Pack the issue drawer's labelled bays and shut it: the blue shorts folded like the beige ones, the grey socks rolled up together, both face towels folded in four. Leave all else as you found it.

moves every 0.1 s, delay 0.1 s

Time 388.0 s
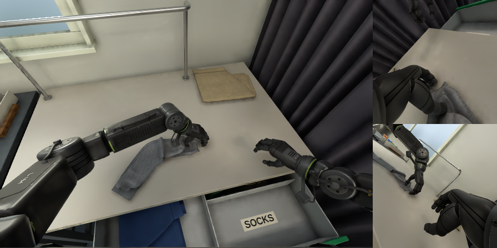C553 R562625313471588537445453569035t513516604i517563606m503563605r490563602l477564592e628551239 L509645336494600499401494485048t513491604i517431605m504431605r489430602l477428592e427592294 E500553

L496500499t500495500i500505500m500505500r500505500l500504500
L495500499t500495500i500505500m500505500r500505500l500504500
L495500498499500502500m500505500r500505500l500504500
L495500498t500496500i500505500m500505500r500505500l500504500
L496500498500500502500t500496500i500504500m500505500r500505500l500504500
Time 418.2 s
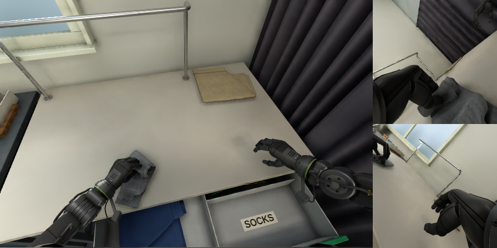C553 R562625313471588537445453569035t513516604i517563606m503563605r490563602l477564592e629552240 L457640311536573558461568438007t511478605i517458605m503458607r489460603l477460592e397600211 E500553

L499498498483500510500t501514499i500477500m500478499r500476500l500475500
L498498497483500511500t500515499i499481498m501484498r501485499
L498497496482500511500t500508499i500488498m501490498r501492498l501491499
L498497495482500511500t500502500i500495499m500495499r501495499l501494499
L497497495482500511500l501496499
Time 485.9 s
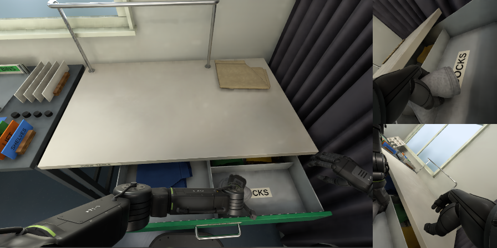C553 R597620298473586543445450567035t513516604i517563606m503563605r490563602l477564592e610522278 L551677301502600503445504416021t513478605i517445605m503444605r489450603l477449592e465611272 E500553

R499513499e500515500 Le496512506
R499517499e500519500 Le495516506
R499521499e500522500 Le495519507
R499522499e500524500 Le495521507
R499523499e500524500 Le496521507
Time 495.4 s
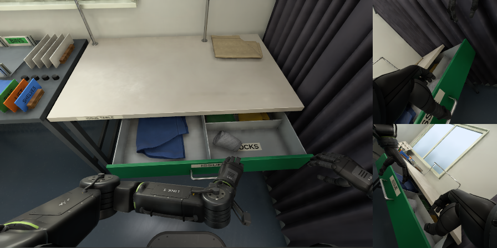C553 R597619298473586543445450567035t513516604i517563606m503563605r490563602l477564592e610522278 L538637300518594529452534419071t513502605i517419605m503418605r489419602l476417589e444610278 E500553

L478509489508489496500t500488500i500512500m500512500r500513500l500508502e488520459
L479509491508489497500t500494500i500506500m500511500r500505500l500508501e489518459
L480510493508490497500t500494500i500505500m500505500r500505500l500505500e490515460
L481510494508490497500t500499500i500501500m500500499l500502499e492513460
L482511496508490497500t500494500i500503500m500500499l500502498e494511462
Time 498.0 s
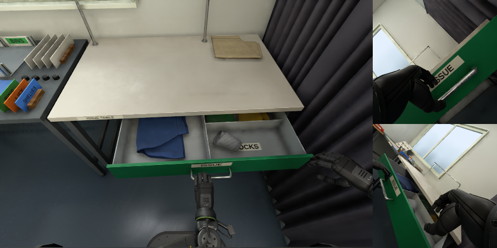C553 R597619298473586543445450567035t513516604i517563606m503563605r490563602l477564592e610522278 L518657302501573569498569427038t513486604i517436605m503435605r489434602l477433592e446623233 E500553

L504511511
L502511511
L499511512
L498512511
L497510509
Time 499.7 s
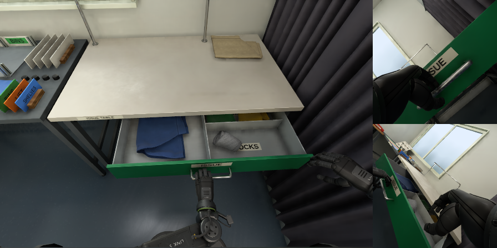C553 R597619298473586543445450567035t513516604i517563606m503563605r490563602l477564592e610522278 L519664309500573568499568427025t513480604i517443605m503442605r489442602l477441592e451623238 E500553

Lt500496500i500505500m500505500r500505500l500505500
Lt500496500i500505500m500505500r500505500l500505500
Lt500496500i500506500m500505500r500505500l500505500
Lt500496500i500506500m500505500r500505500l500505500
Lt500495500i500506500m500505500r500505500l500505500
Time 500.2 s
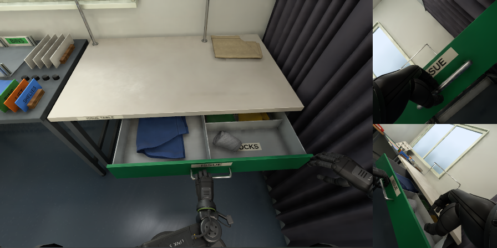C553 R597619298473586543445450567035t513516604i517563606m503563605r490563602l477564592e610522278 L519664309500573568499568427011t513474605i517451606m504450605r489450602l477449592e451623238 E500553

Lt500495500i500501499m500505500r500505500l500505500
Lt499500500m500505500r500503500l500504500
Lt500494498i500507498m500501499l500505500
Lt501487495i500511497m500502498r501503499l500502500
Lt502481493i499513496m500503497r501504498l501502499
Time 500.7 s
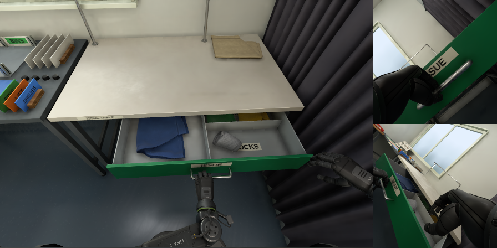C553 R597619298473586543445450567035t513516604i517563606m503563605r490563602l477564592e610522278 L519664309500573568499568427005t513471605i518453606m503455606r489454603l476455592e451623238 E500553

L500500498500499499500m500504497l501502499
L500499498i498512495m500504498
hold
hold
hold
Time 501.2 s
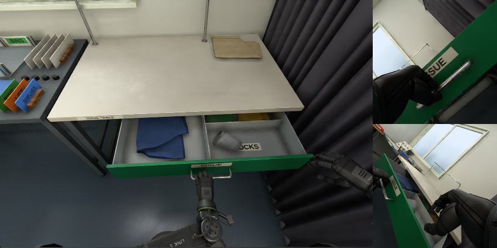C553 R597619298473586543445450567035t513516604i517563606m503563605r490563602l477564592e610522278 L519664309500573568500568427002t513470604i516455606m503455605r489454602l476456592e451623238 E500553

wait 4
L499499502
L499499506
L498499511
L498499516i501509497m501501499r500501500
L498498522i501506498m500501499
L498498526m500501500
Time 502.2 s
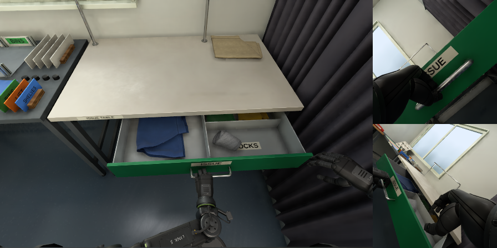C553 R597619298473586543445450567035t513516604i517563606m503563605r490563602l477564592e610522278 L519665313500573568500568427000t513470604i517459605m504458603r490457601l477456592e452623240 E500553

L497497530t501482493i500505498r500501500
L497497533t501482493
L497497536
L497497539r500501500
L497497540e506493530
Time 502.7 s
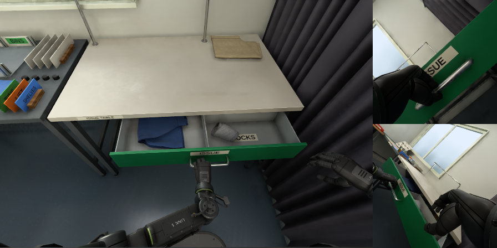C553 R597619298473586543445450567035t513516604i517563606m503563605r490563602l477564592e610522278 L518665325500573568500568427000t513470604i517459605m503459603r490457602l477456592e454622246 E500553

L497497542e504491537
L497497542r500501500l500502499e503488542
L497497543e504485544
L497497542e506482543
L497496541500500500500r500501500l501502499e508480541
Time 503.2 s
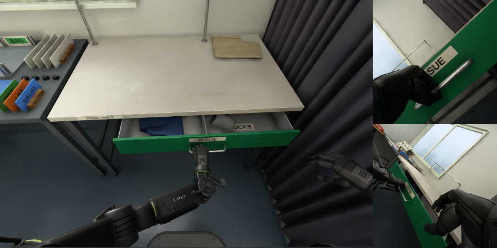C553 R597619298473586543445450567035t513516604i517563606m503563605r490563602l477564592e610522278 L518665342500573568500568427000t513469604i517459605m503459603r490459602l476456592e456618261 E500553

L497496539i500504499e510480536
L497496537e512480532
L497496533r500501499e514481527
L497496530i499506497e515482523
L498496526r500501500
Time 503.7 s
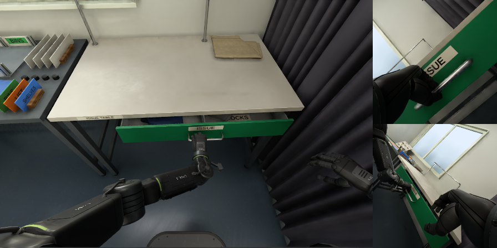C553 R597619298473586543445450567035t513516604i517563606m503563605r490563602l477564592e610522278 L517665356500573568499568427000t513469604i518458606m503459603r490460601l476456591e460611275 E500553

L498496522
L498496518i500504499
L498496514i500503499
L499496512r500501500
L499496510i500505498
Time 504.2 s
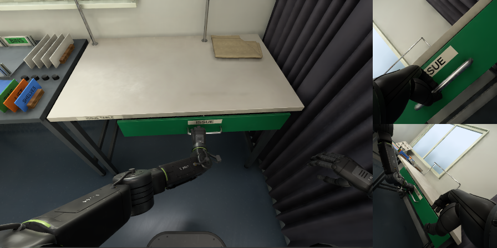C553 R597619298473586543445450567035t513516604i517563606m503563605r490563602l477564592e610522277 L516665365500573568500568427000t513469604i517458605m503459603r490460602l476456591e466606279 E500553

L499496507
Li500504499r500502499
hold
Ll502502499
Li499506497r501501500
hold
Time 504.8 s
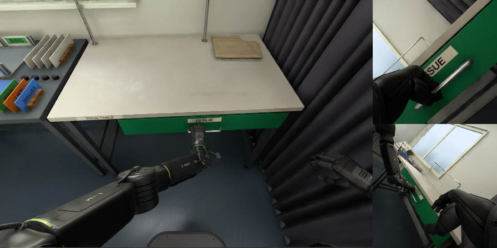C553 R597619298473586543445450567035t513516604i517563606m503563605r490563602l477564592e610522277 L516665367500573568500568427000t513470604i518458606m503459603r489461601l477456591e469604280 E500553

R499500499 Li499504498l501501500
R499502499 Li499502499e495503502
R499506499e500508500 Le489508503
R499510498e500512500 L500496500e483514504
R499514499e500516500 Li500503499e480518505
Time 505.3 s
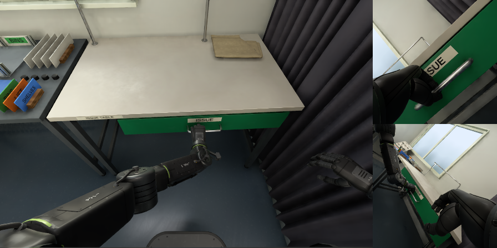C553 R597619298473586543445450567035t513516604i517563606m503563605r490563602l477564592e610522277 L516664367500573568500568427000t513469604i517459605m503459603r490461602l477456592e468604280 E500553

R499518499e500520500 L500495500r500502499e478522505
R499521499e500523500 Lt502483493l500502499e478524505
R499523499e500525500 Le479525505
R499524499e500526501 Le480526505
R499525499e500527501 Le482525505
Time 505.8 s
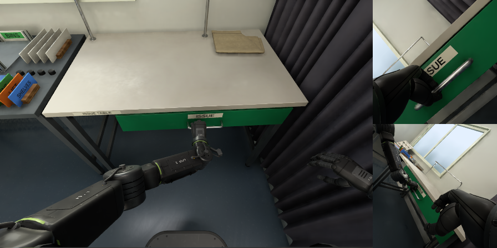C553 R597619298473586543445450567035t513516604i517563606m503563605r490563602l477564592e611522277 L516656367500573568500568427000t513469604i518459605m503459603r490462602l477456591e460606282 E500553

R499525498e500527501 Le485525505
R499524498e500526500 Le487523505
R500522499e500524500 L499496500l501502500e489521504
R500519499e500521500 Le491518504
R499516499e500518501 Li500502499r501502499e493515503
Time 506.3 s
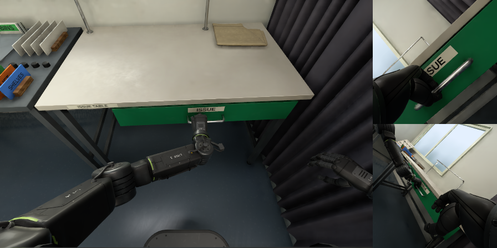C553 R597619297473586543445450567035t513516604i517563606m503563605r490563602l477564592e611522277 L516645367500573568499568427000t513469604i518459605m503459603r490462602l476456592e453605284 E500553

R499512499e500514500 Ll502503499
R499508499e500510500
hold
hold
hold
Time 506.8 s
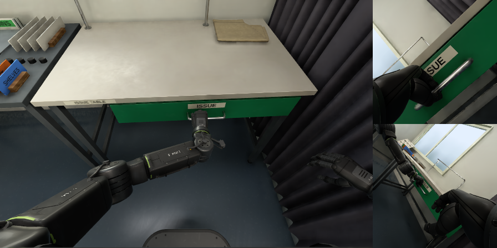C553 R597619298473586543445450567035t513516604i517563606m503563605r490563602l477564592e611522277 L516640367500573568499568427000t513469604i518459605m503459603r490462602l477457592e451605285 E500553

L499497503
L499497507
L499497510t502483494
L499497510
L499497507
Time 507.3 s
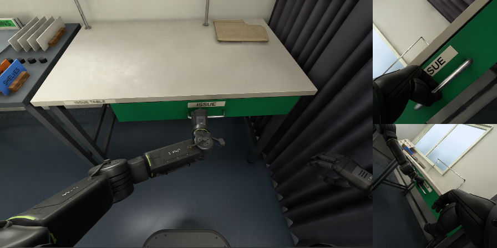C553 R597619298473586543445450567035t513516604i517563606m503563605r490563602l477564592e611522278 L516640369500573568499568427000t513469604i518459605m503459603r490462602l477457592e452604285 E500553

hold
hold
Ll501503499
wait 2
L499497502
L499497503
L499497505
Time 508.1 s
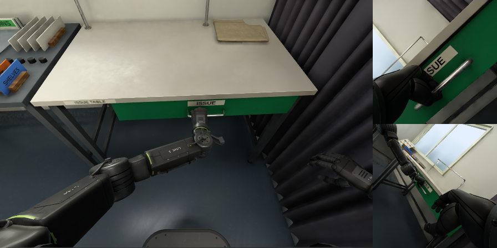C553 R597619298473586543445450567035t513516604i517563606m503563605r490563602l477564592e611522278 L516640371500573568499568427000t513469604i518459605m503459603r490462602l477457592e453604286 E500553

L499497505
L499497505
L499497505t503483494r500502499
Lt501483494i499508497r499500500l500501500
hold
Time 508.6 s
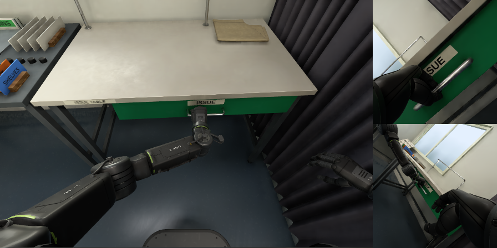C553 R597619298473586543445450567035t513516604i517563606m503563605r490563602l477564592e611522278 L516641373500573568499568427000t513469604i518460604m503459603r490464601l477458591e454603287 E500553

hold
Li499505498l500501500
Lt502482493
hold
hold
L499496503
hold
L498496504l500501500
L498497504
Li499504498
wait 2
L499498502t501490497i500502499
L499499501t500501500i501500500
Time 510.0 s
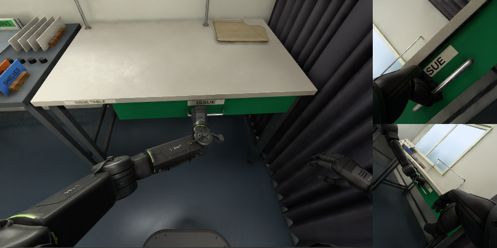C553 R597619298473586543445450567035t513516604i517563606m503563605r490563602l477564592e610522278 L516640373500573568500568427000t513471604i517462604m503459603r489463601l477460592e454603287 E500553

L499500500i500499500m500499500r500499500l500499500
L499501498t500501500i500498500m500498500r500498500l500498500
L499501497t500501500i500497500m500497500r500497500l500497500
L499501496t500502499i500496500m500496500r500496500l500496500
L500500495t500507500i501485502m500489501r499486502l500488500
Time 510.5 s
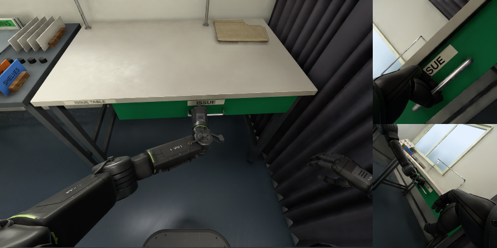C553 R597619298473586543445450567035t513516604i517563606m503563605r490563602l477564592e611522278 L516641373500573568500568427003t512474604i517460603m503457603r489461601l477457592e454603287 E500553

L500500495t500512500i500481502m500487501r499478501l499481500
L500499496t500515500i500480501m500485501l500480500
L499499496t500510500i500486500m500486501r501489500l500486500
L499498496t500503500i500492500r501492500l500492500
L499497496i500496500m500491501
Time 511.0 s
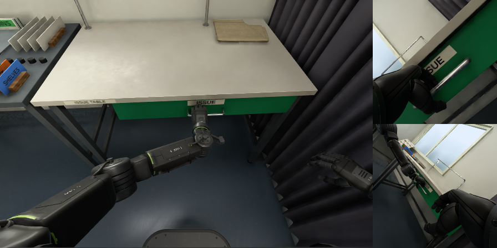C553 R597619298473586543445450567035t513516604i517563606m503563605r490563602l477564592e611522278 L516641371500573568500568427039t512489604i518436605m503439604r489438602l477434592e454603286 E500553

L499496496m500493501
L499495495m500494501
L499493494
L500491492
L500487488m500502500
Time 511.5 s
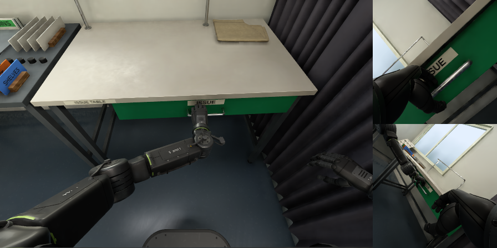C553 R597619298473586543445450567035t513516604i517563606m503563605r490563602l477564592e611522278 L516639370500573568500568427043t512488604i518434605m503431606r489433602l477431592e452604286 E500553

L500483484
L500479480e486502499
L498477477
L495476475500501500500m500501500
L492477474499501500500
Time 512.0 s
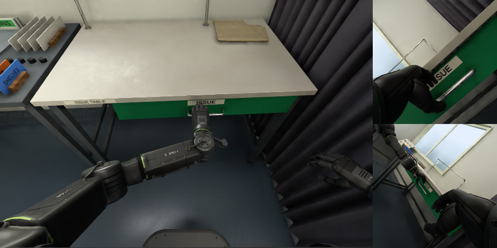C553 R597619298473586543445450567035t513516604i517563606m503563605r490563602l477564592e611522278 L516632362500573568500568427042t512488604i518434605m503433606r489433602l477431592e447605285 E500553

L489477471498502500500e478508487
L486477468497503500500e479514478
L484477465497505500500e478518470
L481476462496506501500e479520465
L479476460495507501500e480521459
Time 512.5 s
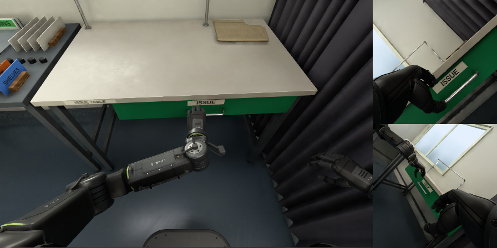C553 R597619298473586543445450567035t513516604i517563606m503563605r490563602l477564592e611522278 L512623350504576565496565424042t512488604i518434605m503433606r489433602l477431592e438609278 E500553

L476475457494508501500e482521453
L474475454494509501500e483520449
L473476454494509501500e485517449
L479483467496507501500e490511462
L488490482e496506479
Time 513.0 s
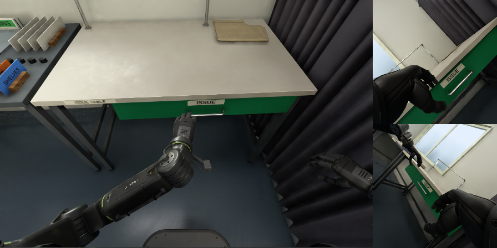C553 R598619298473586543445450567035t513516604i517563606m503563605r490563602l477564592e611522278 L503613331510581557486558420042t512488604i518434605m503433606r489433602l477431592e430618260 E500553

Le499502492
L498499498500500500500
hold
hold
hold
